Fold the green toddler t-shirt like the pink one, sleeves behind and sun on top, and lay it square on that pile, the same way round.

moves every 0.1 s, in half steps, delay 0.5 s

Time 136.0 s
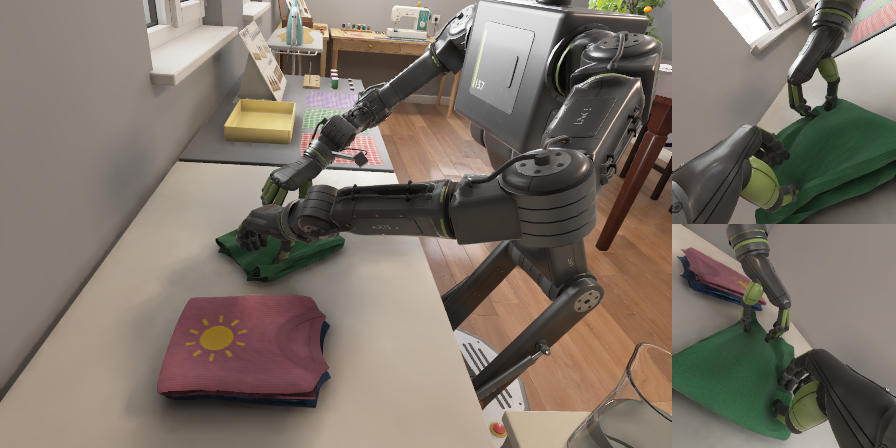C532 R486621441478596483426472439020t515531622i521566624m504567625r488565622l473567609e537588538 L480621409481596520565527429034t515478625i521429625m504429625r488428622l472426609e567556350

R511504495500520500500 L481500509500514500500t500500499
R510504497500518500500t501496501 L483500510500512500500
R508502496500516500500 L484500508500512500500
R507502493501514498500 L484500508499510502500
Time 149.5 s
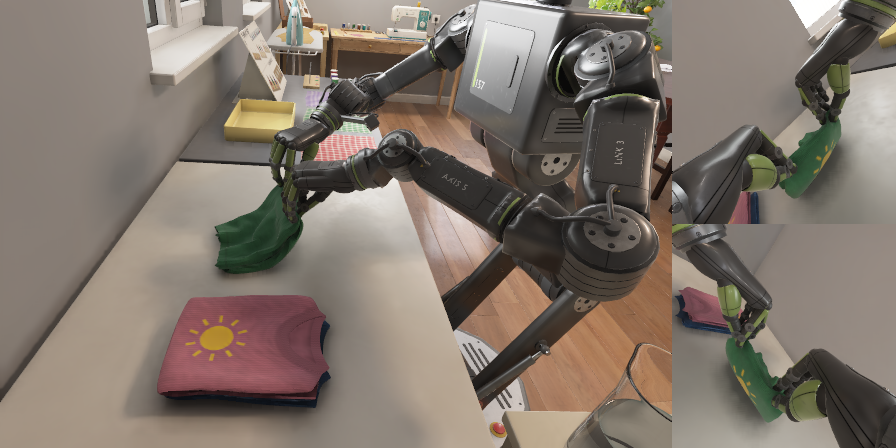C532 R487599440474593474433463435001t517537625i523553626m503553626r487547622l472549609e531580542 L494599411465593509590537477000t515454624i525455624m503445629r488453621l472451609e586568345

R485460494502502497500 L481458496499504494500e472466497
R483458493504502495500 L478456496499504494500
R480458493505502496500e472466477 L475456494498506496500
R480456493504502498500 L476458492498506496500
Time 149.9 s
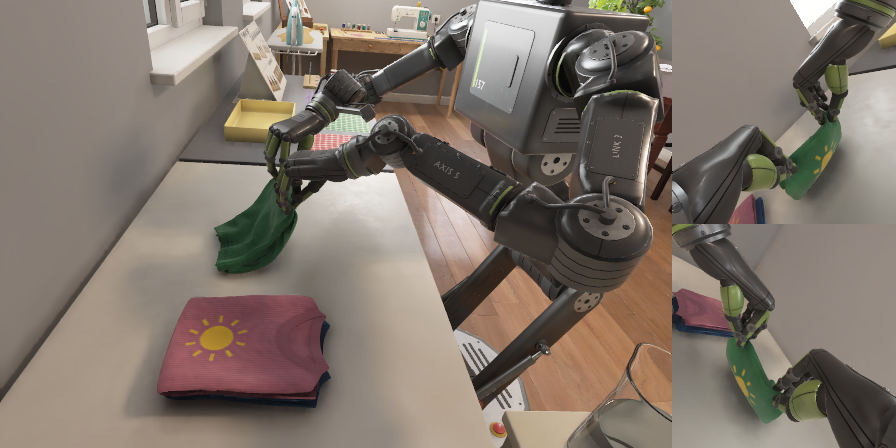C532 R484593438475594477432466435001t517537625i523553626m503553626r487547622l472549609e527576539 L491594410467594508591534475000t515454624i525455624m503445629r488453621l472451609e581564345

R483458493502504497500 L476456492498506496500
R486458492502504497500 L480456493498506496500
R487458493502504497500 L483458493500506497500
R490458493502504497500 L486460492500506497500
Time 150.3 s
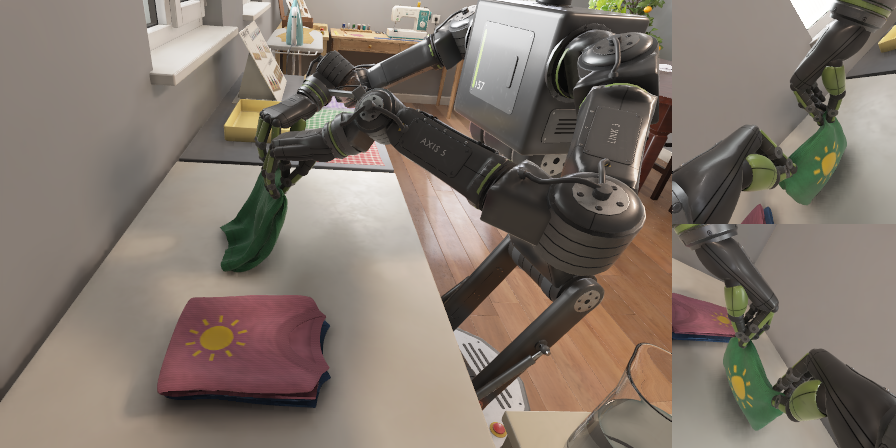C532 R480585437478595480430470435001t517537625i523553626m503553626r487547622l472549609e522571535 L486585409471595509591530472000t515454624i525455624m503445629r488453621l472451609e576557344

R492462494 L487464493500506497500
R492464494501504498500 L489466495498506499500
R495468494 L492470494498506499500
R498474496 L495474496498506499500
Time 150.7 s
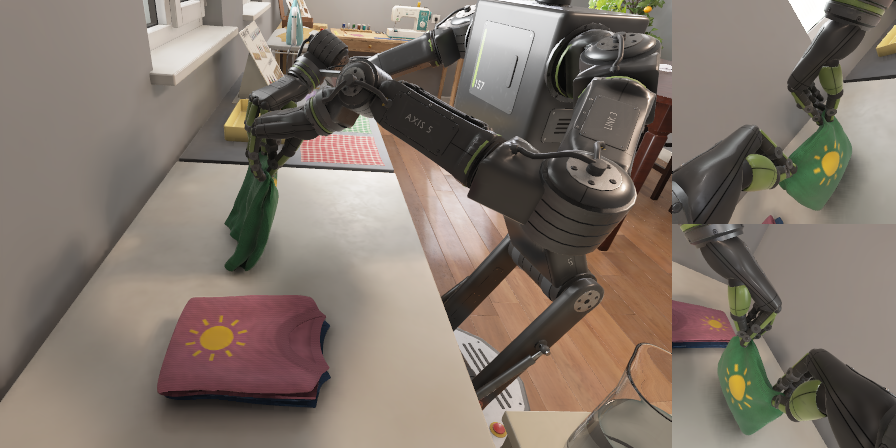C532 R476577435480596482428473436001t517537625i523553626m503553626r487547622l472549609e518565530 L481577407475596509591527467000t515454624i525455624m503445629r488453621l472451609e571552345

R501482498500502500500 L497484498
L500492500
hold
hold
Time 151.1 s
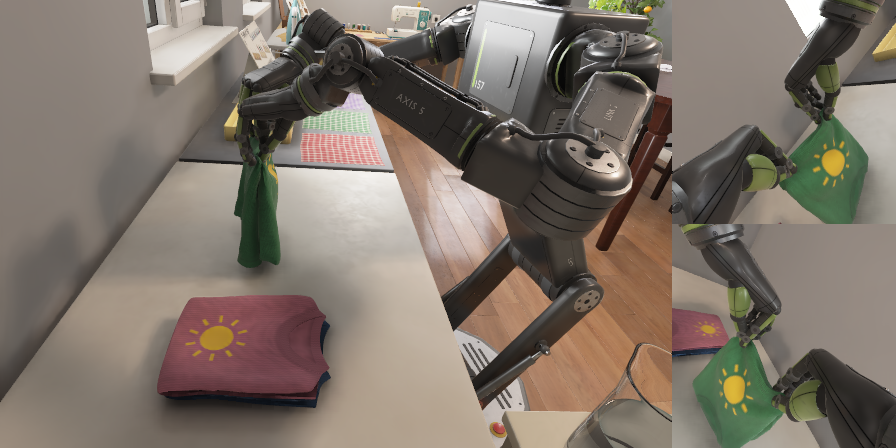C532 R474569433481597484426475438000t517537625i523553626m503553626r487547622l472549609e515561526 L478570405477597509589525463000t515454624i525455624m503445629r488453621l472451609e569548346

hold
hold
hold
hold
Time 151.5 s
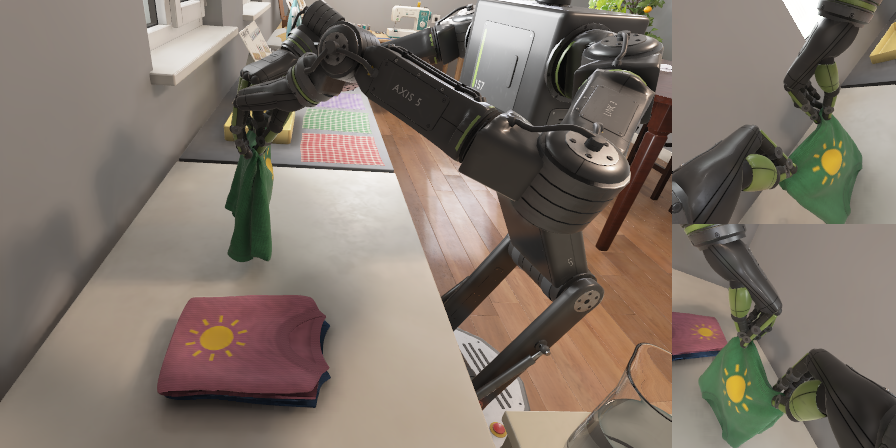C532 R474568433481597484425475439000t517537625i523553626m503553626r487547622l472549609e515559525 L478568405477597509589525461000t515453624i525455624m503445629r488453621l472451609e568547346

hold
hold
hold
hold
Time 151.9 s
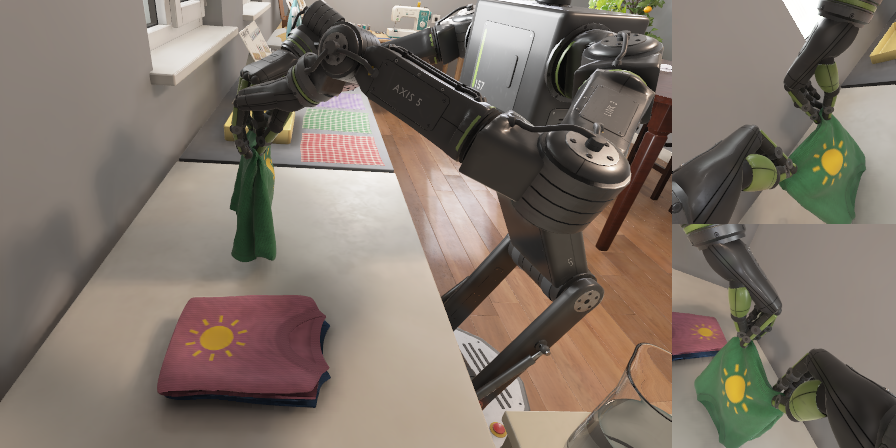C532 R474568433481597484425475439000t517537625i523553626m503553626r487547622l472549609e515559525 L478568405477597509589525461000t515453624i525455624m503445629r488453621l472451609e568547346

hold
hold
hold
hold
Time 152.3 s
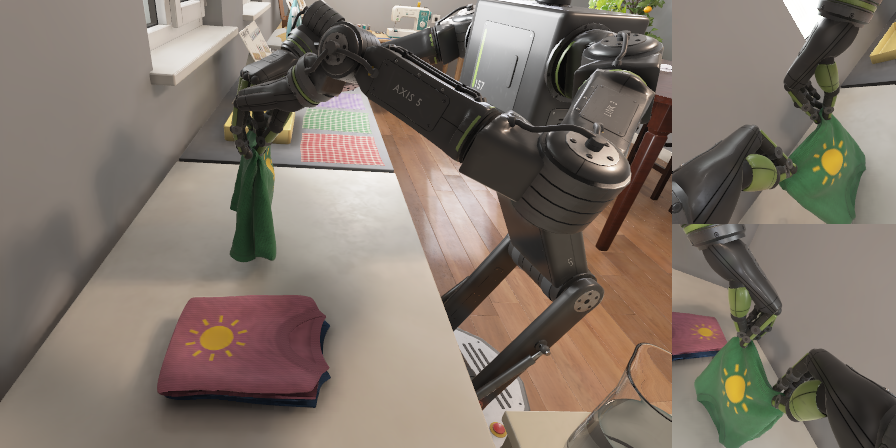C532 R474568433481597484425475439000t517537625i523553626m503553626r487547622l472549609e515559525 L478568405477597509589525461000t515453624i525455624m503445629r488453621l472451609e568547346

hold
hold
hold
hold
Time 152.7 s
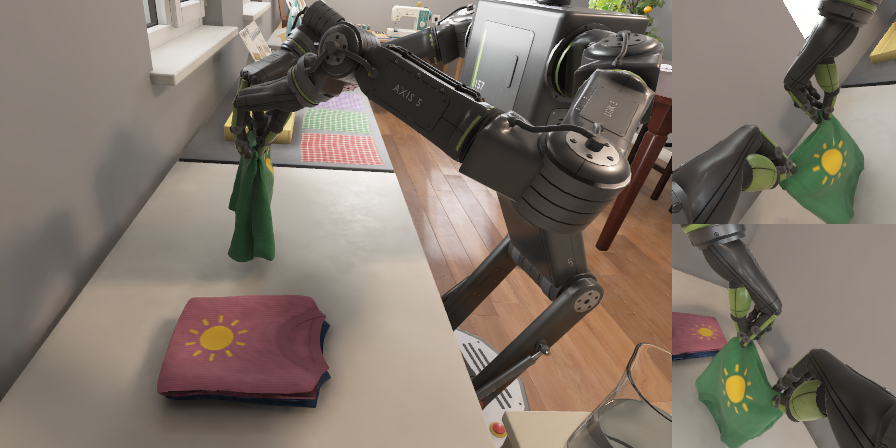C532 R474568433481597484425475439000t517537625i523553626m503553626r487547622l472549609e515559525 L478568405477597509589525461000t515453624i525455624m503445629r488453621l472451609e568547346

hold
hold
hold
hold
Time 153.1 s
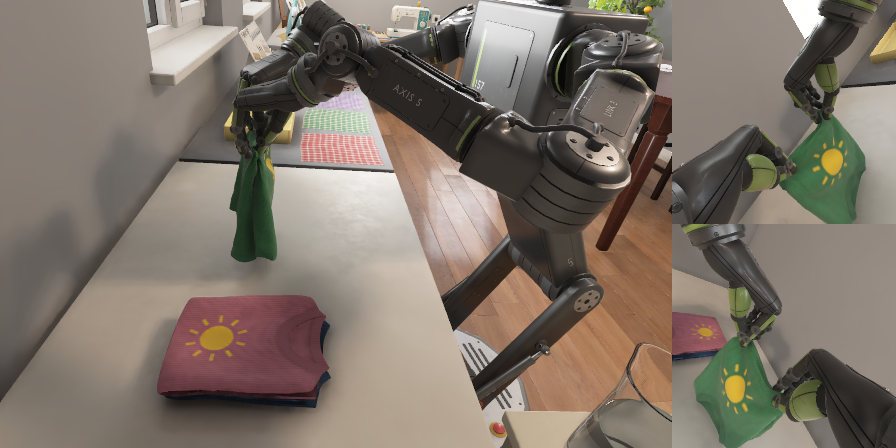C532 R474568433481597484425475439000t517537625i523553626m503553626r487547622l472549609e515559525 L478568405477597509589525461000t515453624i525455624m503445629r488453621l472451609e568547346

Le492528514
Le490554525
Le489564532
Le487564538
Le487562542
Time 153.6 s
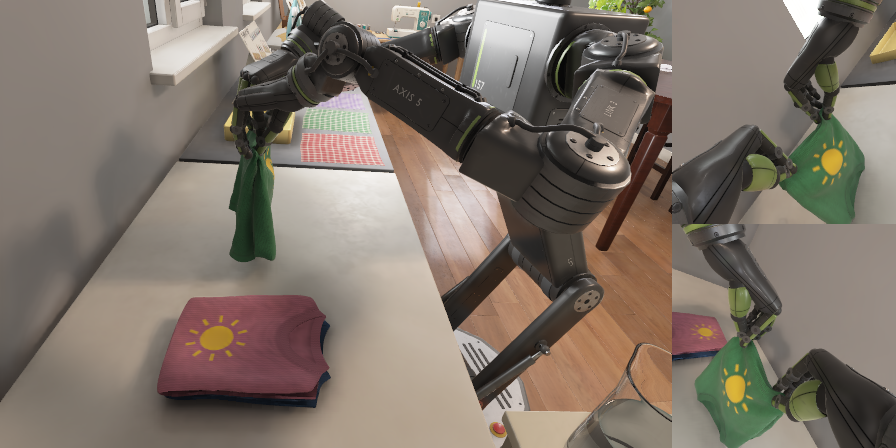C532 R474568433481597484425475439000t517537625i523553626m503553626r487547622l472549609e515559525 L478568405477597509589525461000t515453624i525455624m503445629r488453621l472451609e568547346

Le485560548
L502496504e484556553
Le483554557
Le481550563
